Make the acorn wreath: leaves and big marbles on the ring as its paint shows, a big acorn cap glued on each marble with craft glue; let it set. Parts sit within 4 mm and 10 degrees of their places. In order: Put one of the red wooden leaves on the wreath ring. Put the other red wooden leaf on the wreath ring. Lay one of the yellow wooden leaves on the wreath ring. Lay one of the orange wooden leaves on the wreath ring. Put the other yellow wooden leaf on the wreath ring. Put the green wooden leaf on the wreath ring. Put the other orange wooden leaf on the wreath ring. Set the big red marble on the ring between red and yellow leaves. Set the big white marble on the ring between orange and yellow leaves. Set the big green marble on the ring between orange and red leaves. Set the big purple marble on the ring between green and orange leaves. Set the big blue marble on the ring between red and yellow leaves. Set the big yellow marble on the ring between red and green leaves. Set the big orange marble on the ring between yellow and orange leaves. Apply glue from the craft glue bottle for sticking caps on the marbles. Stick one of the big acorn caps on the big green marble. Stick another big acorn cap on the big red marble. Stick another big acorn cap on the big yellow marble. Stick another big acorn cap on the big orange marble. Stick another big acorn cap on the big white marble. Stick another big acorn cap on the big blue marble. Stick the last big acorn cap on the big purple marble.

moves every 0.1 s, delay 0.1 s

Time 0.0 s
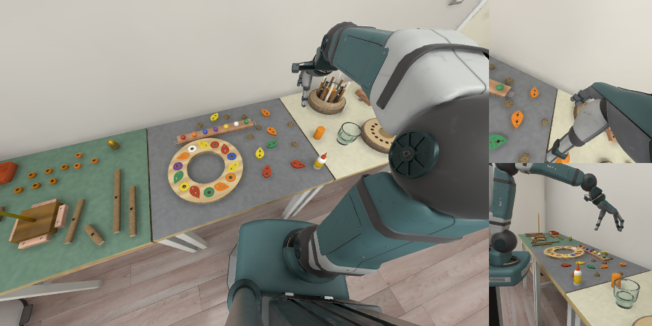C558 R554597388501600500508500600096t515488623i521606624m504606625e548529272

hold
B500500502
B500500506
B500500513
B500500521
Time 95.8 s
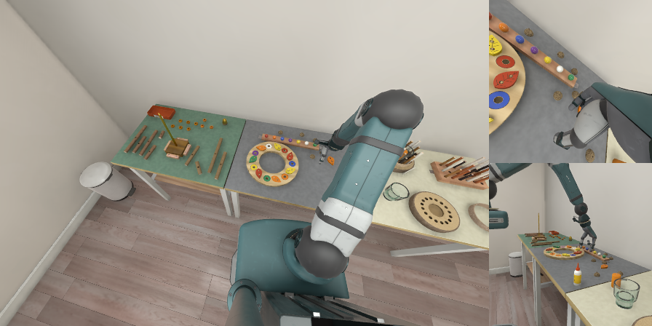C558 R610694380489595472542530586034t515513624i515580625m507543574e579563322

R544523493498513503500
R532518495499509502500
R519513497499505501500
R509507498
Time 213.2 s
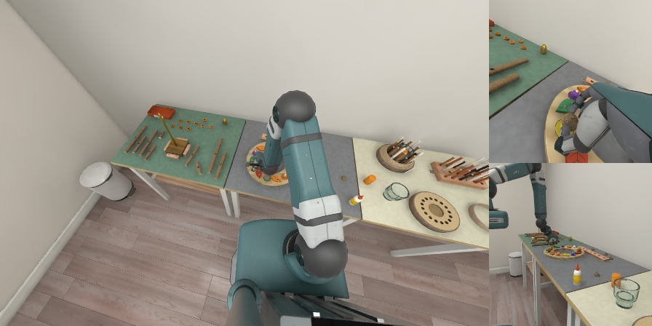C558 R515708380467594508522500598018t517520607i518562609m506544566e532572335

R499506500
R500508500
R500508500
R500507500
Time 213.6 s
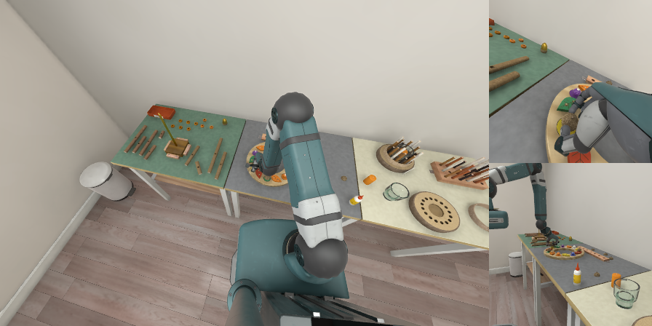C558 R515710380466594508522500598018t517520607i518562609m506544566e532574336

R500505500t499502499i500496498
Rt500501500i500499500
Rt500499500i500501500
Rt499497500i500503500
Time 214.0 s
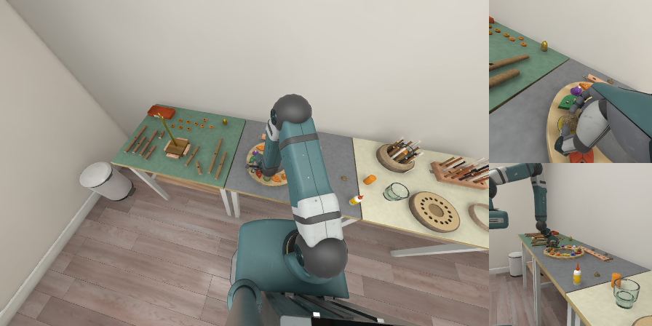C558 R515712380466594508522500598018t517521607i518562609m506544566e532576337

Rt498494501i500506500
Rt498492505i498516499m500500504
Rt499496502m500500506
Rt500500499i498509499m500500506
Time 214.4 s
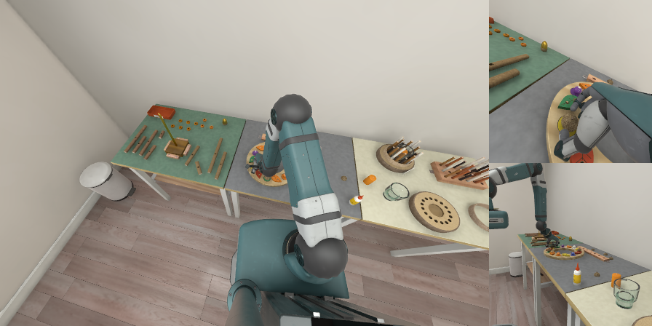C558 R515712380466594508522500598030t515514610i517573608m506544568e532576337

Rm500500504
R500500499m500500503
R500500498500499500500
R500500498
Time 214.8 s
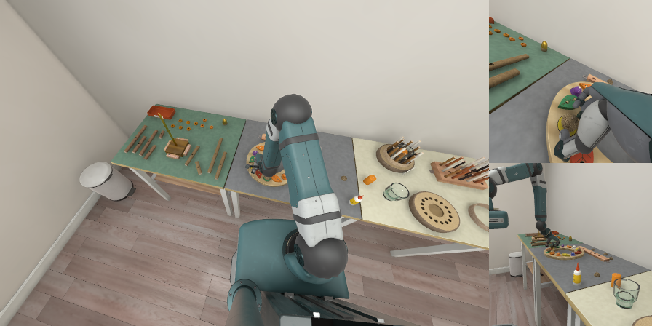C558 R515712380466594508522500598031t516515608i516578608m506543574e532576337

hold
R500500500500500500500
hold
R500499500
R502491499
R506483499500501499500
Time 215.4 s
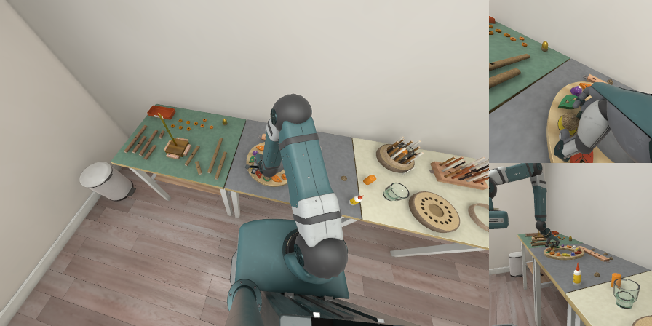C558 R515711380467594508521500598031t516515607i516578608m506544574e532576337

R520480497499503498500
R534482495499505497500
R546487493500507496500
R552493493500507496500
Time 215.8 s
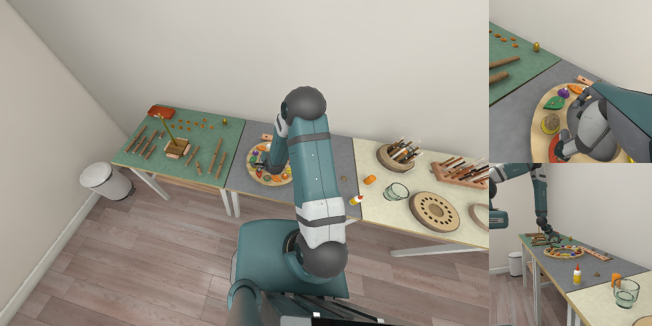C558 R525704378470595509526500597031t516515607i516578608m506544574e537569333

R554497493499508496500t500503500i500497500m500500499
R555499493499508496500t500501500i500499500m500500501
R556500492499509495500t500502500i500498500m500500499
R556500492498509495500t500499500m500500501
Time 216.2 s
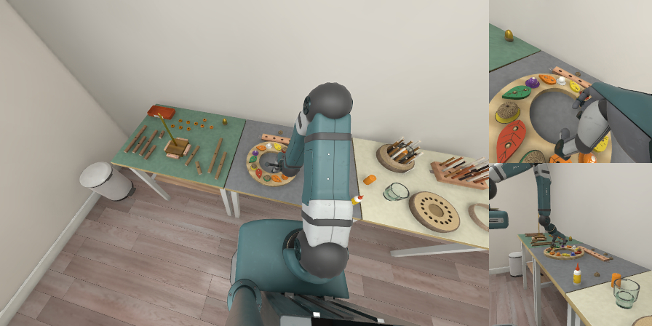C558 R546703375476597511537498593029t516517607i516577608m506543574e549566332

R557500492498509496500t500501500i500497499m500500499
R556500492498509496500t500502500i500496499m500500497
R557500493498508495500t500503499
R557500493498508495500t501500499i500502500m500500501
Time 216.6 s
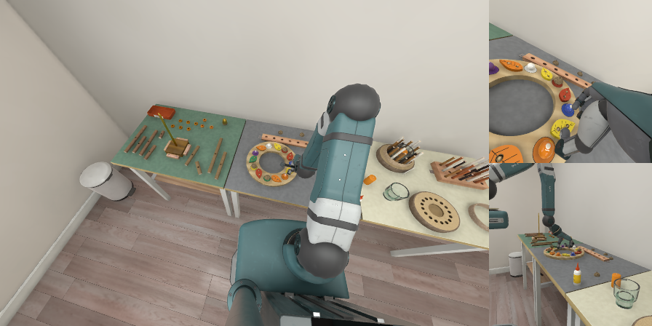C558 R569703372483598511548498587026t516518607i516574607m506544572e563565330

R556500492498508496500
R556500491498508496500
R556499492497508496500
R556499492497507497500
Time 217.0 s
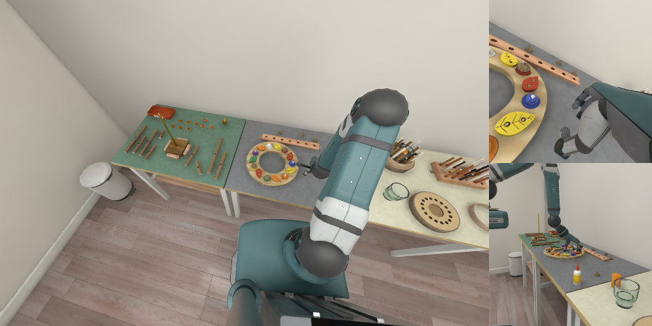C558 R592703369490599510558498582027t517517607i516576607m506544574e575565326

R557500492497507497500
R556500491497506496500
R556500491497506496500
R556500491497506497500
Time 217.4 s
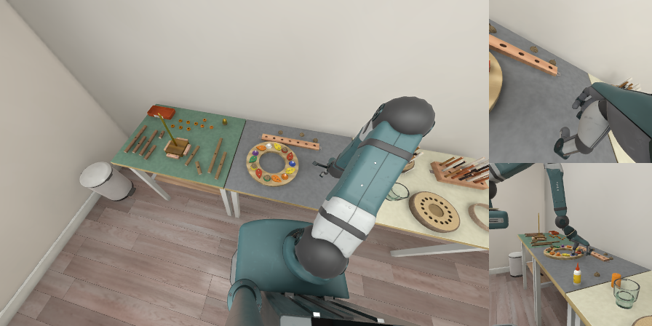C558 R614703366495600506565499576028t517517607i516576607m506544574e586566320

R556503492497505497500
R554506492497504497500
R547513493497503498500
R538518494498503498500
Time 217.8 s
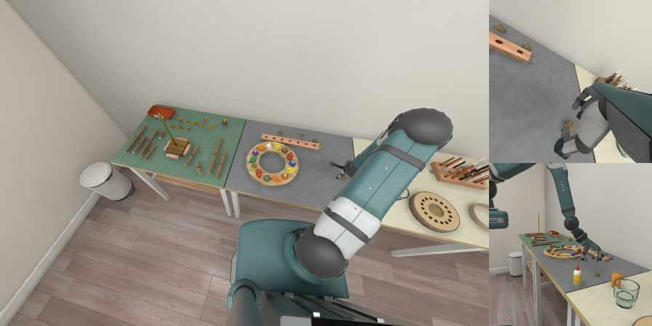C558 R636704364499600502570500571028t517517607i516576607m506544574e596569316

R523519496
R509517497
R502510498
hold
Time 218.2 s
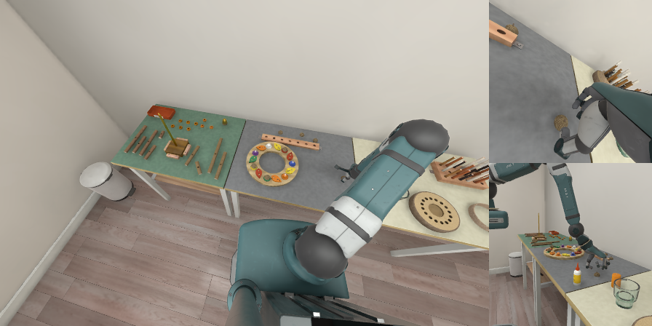C558 R644712362500600500572500570028t517517607i516576607m506544574e602577316

R500500500500500500500
hold
R500501500
R501506501
R502511501
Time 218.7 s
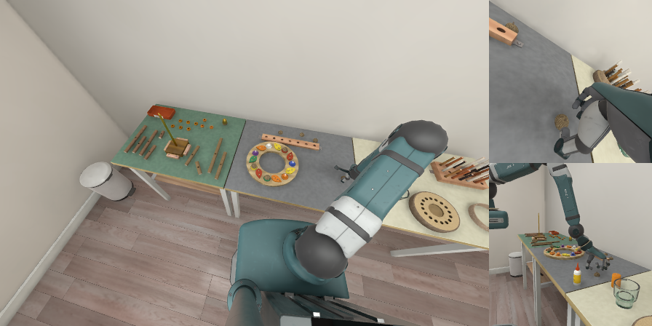C558 R645712362500600500572500570028t517517607i516576607m506544574e603578316

R502513501
R501512500t500505500i500495501
R500511500
R500510500i500495500
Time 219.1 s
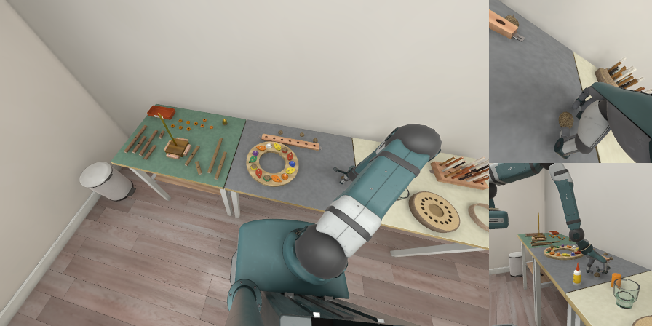C558 R645718362500600500572500570025t516519607i516574608m506544574e604582317

Ri501495500
Ri501495500
Rt500501500i500495500
Rt500503500i500495500
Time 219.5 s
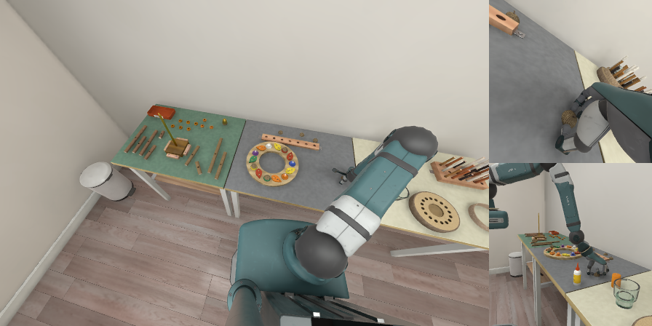C558 R645720363500600500572500570018t517523607i517568608m506544574e605585318

Rt501504500i501495500
Rt500501500i500499500
Rt500502499i500498499m500500499
Rt500503498i500497498m500500497
Rt501504498i501496498
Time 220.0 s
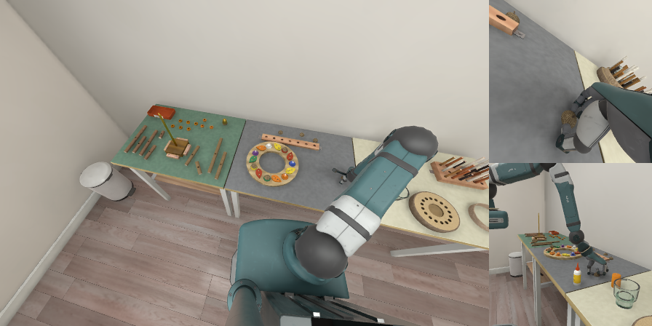C558 R645719363500600500572500570016t517524607i517566608m506544574e605585318

Rt500503499m500500497
Rm500500497
Rm500500497
R500500500
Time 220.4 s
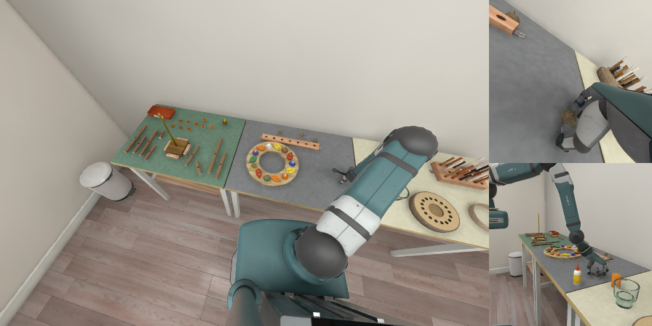C558 R645719363500600500572500570015t517525607i518566608m506544570e605585318

R499495500m500500497
R497490500500499500500
R489483500500498500500
R477481500500496500500
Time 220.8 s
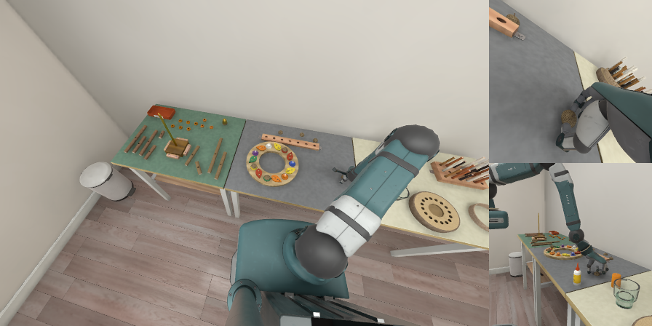C558 R645717363500600500571500570015t517525607i518566608m506544567e604583317

R463482501500494500500
R453487501500493500500
R447491501500491501500
R444494501500490501500
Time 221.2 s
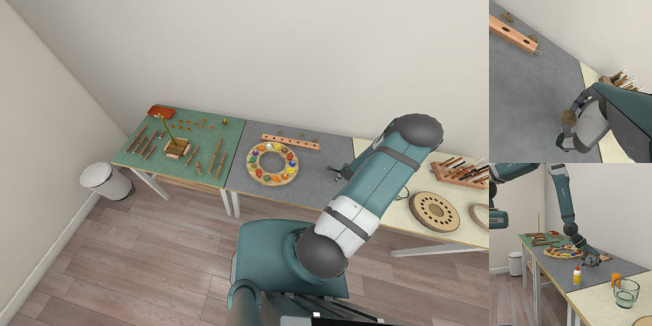C558 R631711363501600500566499575015t517525607i518566608m506544566e597574319

R444497501500490500500
R444497502500489500500
R443497502499488501500
R443497502499488501500
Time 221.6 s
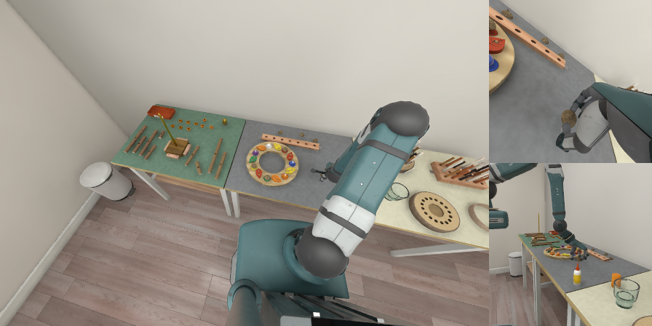C558 R609709363501600500554499584015t517525607i518566608m506544566e587569323

R443497502500488501500
R443497502500487501500
R443497502500486500500
R444497501500486500500
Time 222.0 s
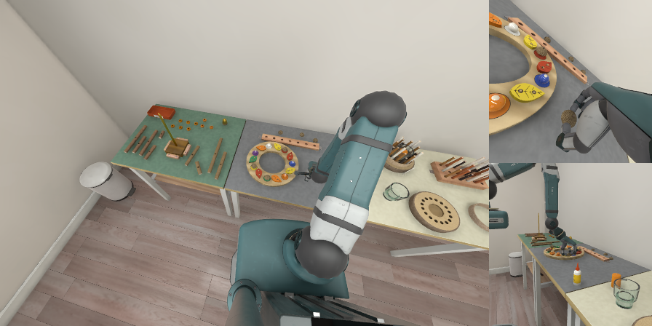C558 R586707363500600500538500592015t517525607i518566608m506544566e575567327

R447498501500487501500
R454500502500489501500
R466503501500491501500
R478504501500494500500
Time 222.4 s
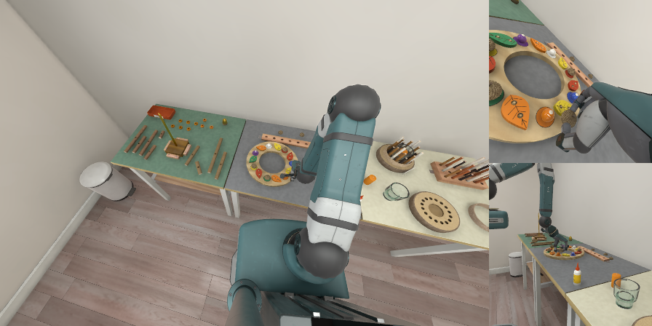C558 R566706363501600500521500598015t517525607i518566608m506544566e562566331

R489503500
R495501500
R498500500500500501500
hold
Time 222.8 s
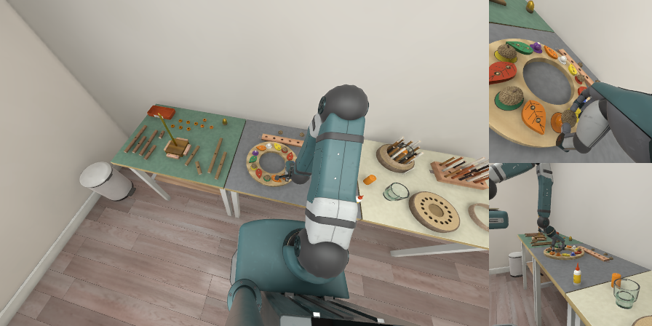C558 R560708363501600500515500599015t517525607i518566608m506544566e559567332

R500501501
R500505501
R500510500
R500510500
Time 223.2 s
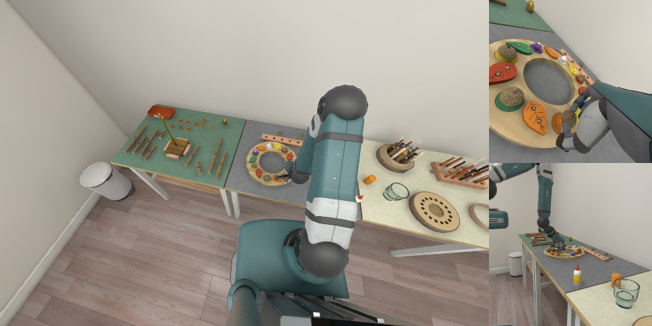C558 R560708363500600500515500599015t517525607i518566608m506544566e558567333

R500509500i500496499
Rt500501500i500499500
Rt500499500i500501500
R500500500t500496501i500503500
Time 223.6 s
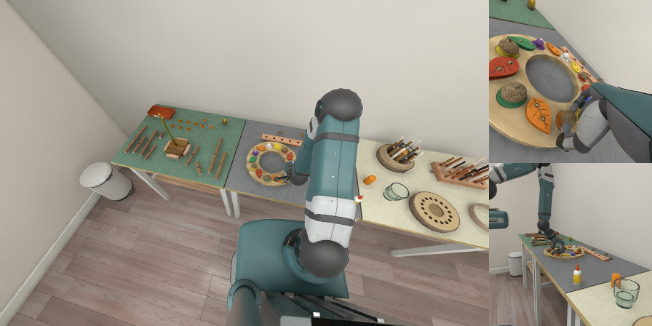C558 R559712363500600500515500599015t517525607i517567608m506544566e559571335

Rt500494500i500506500
Rt498492500i499510499m500500504
Rt499495499i499507499m500500506
Rt499498499m500500506
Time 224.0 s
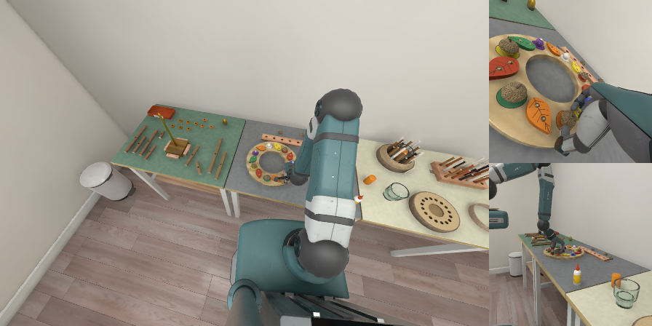C558 R559712363500600500515500599024t517519608i517572608m506544567e559571335

Rm500500504
hold
Rm500500502
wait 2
R500492500
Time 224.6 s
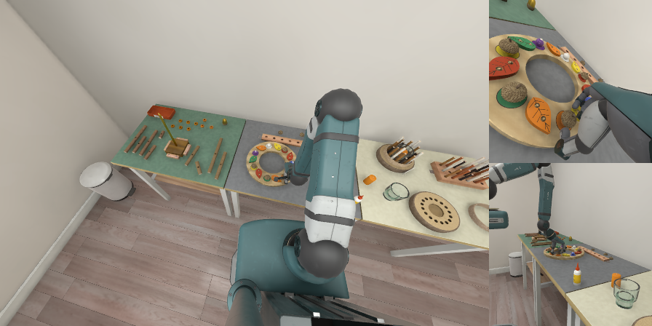C558 R559712363500600500515500599028t516517607i516576607m506543574e559571335

R501483502501500500500
R501473508
R502467514
R503463523
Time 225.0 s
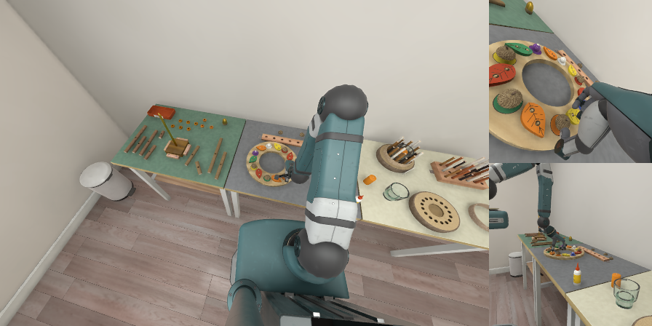C558 R560706365500600501516499599028t516517607i516576607m506543574e558565331

R504461529
R504461532
R504463533
R503468531
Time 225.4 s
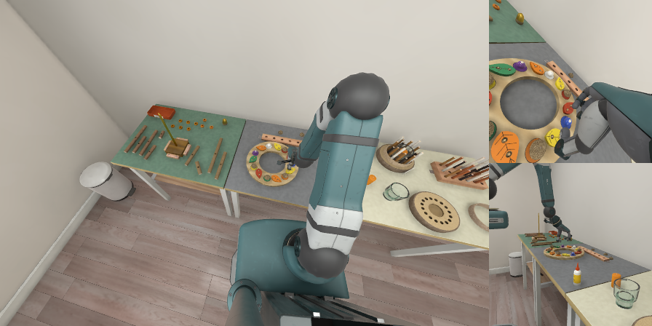C558 R561690376500600501515499599028t516517607i516576607m506543574e556553321

R503473526
R502480519
R501486513500499500500
R501493506
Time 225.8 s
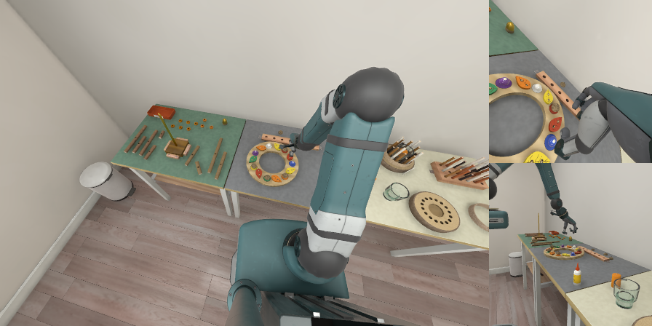C558 R562678387500600501515500599028t516517607i516576607m506543574e555548316

R501498502500500500500
hold
hold
R500502500
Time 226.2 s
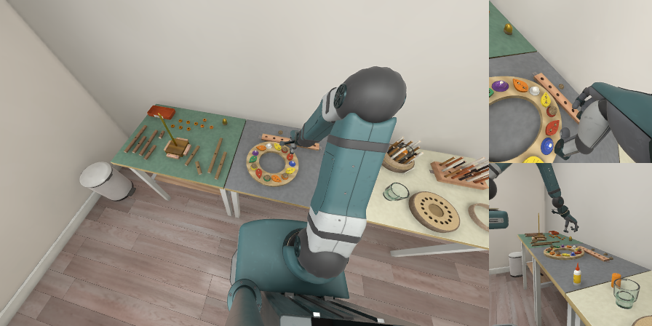C558 R563677388500600500515500599028t516517607i516576607m506543574e555548315

R500508500e500508500
R500516500e500516499
R500523499e500523500
R500527500e500525503
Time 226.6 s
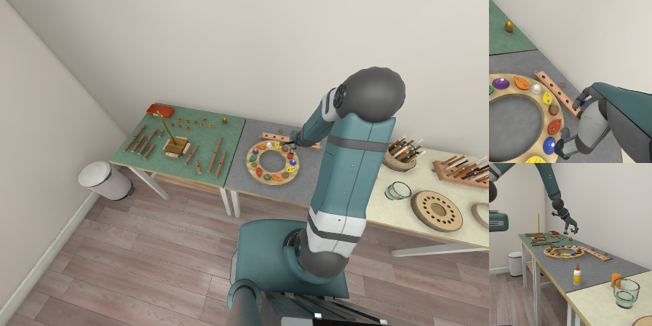C558 R563677388500600500515500599028t516517607i516576607m506543574e555547316

R500527500e500525503
R500524500e500524501
R500521500e500522499
R500522500e500522500
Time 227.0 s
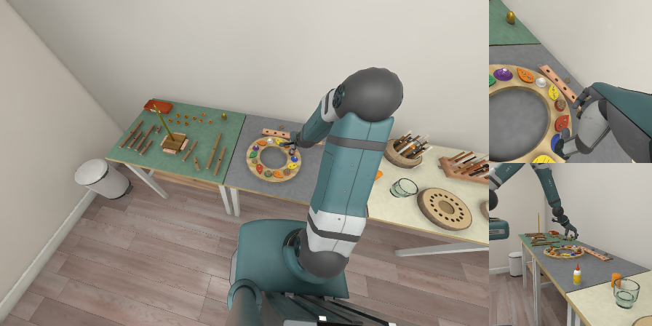C558 R562678388500600500515500599028t516517607i516576607m506543574e555548316

R500522500e500522500
R500520500e500521499
R500514500e499517495
R500507500
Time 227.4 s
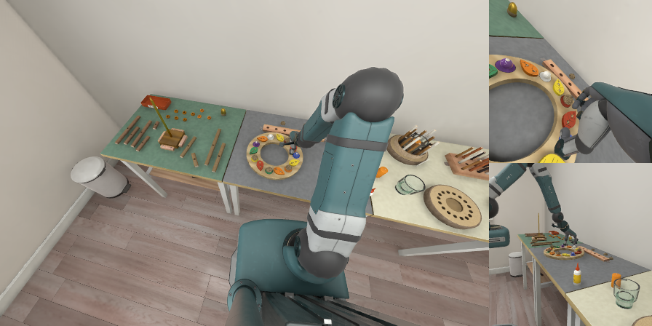C558 R562678388500600500515500599028t516517607i516576607m506543574e555548316

hold
hold
hold
hold
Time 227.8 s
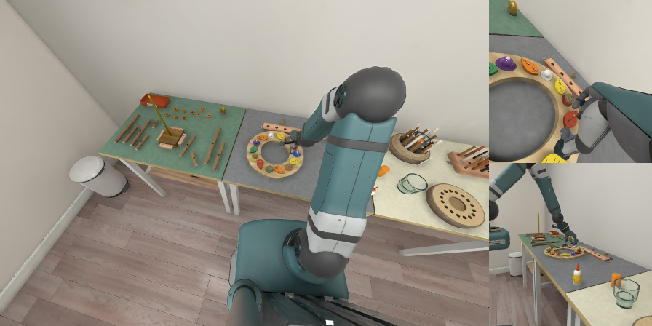C558 R562677388500600500515500599028t516517607i516576607m506543574e555548315

R504501507500501500500
R510502515500503501500
R517504525501506502500
R522505532501508503500
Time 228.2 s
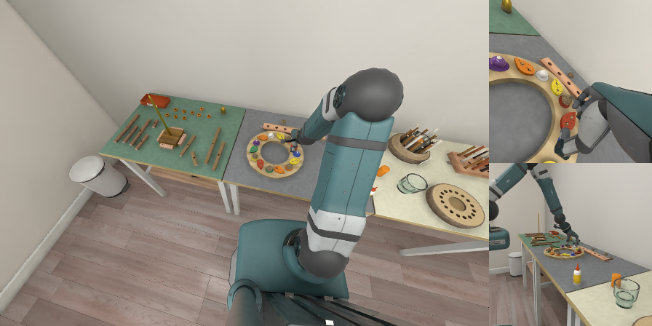C558 R565678392499600500518500598028t516517607i516576607m506543574e556549317

R525506538501509503500
R528507542501509503500
R529507543502509503500
R529506543502509503500
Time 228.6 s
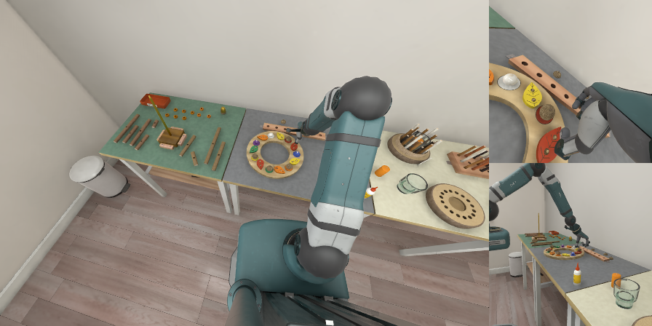C558 R575680408494600502530500595028t516517607i516576607m506543574e561557324

R530506543502509503500
R529506543502508503500
R529507543502508503500
R529507542502508503500
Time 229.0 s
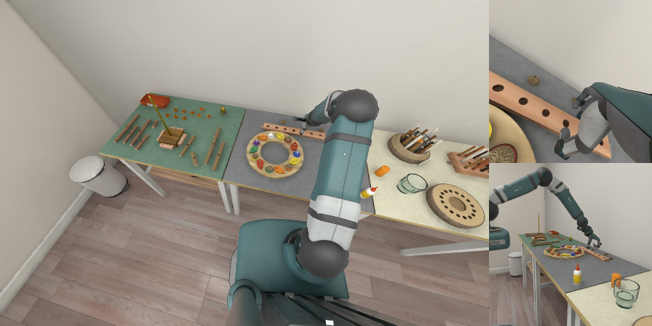C558 R587683427489599505541500591028t516517607i516576607m506543574e566570332

R526508538502507503500
R523507533502506502500
R516507523502504502500
R510507514
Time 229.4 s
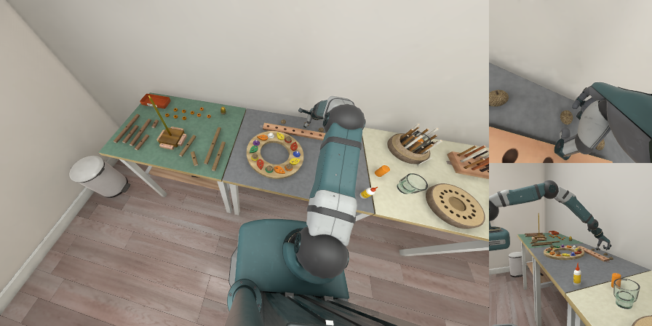C558 R597686442485599507549501587028t516517607i516576607m506543574e571585339

R504505506501501500500
hold
hold
hold
R502505502
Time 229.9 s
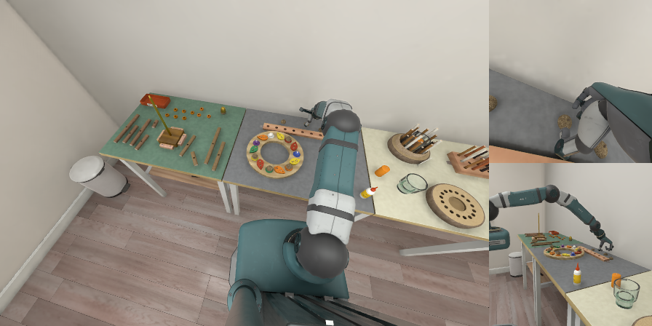C558 R598687444485599508550500586028t516517607i516576607m506543574e572591341

R503511503
R503514503
R502513502501501500500t500505500i500495500
R501511501
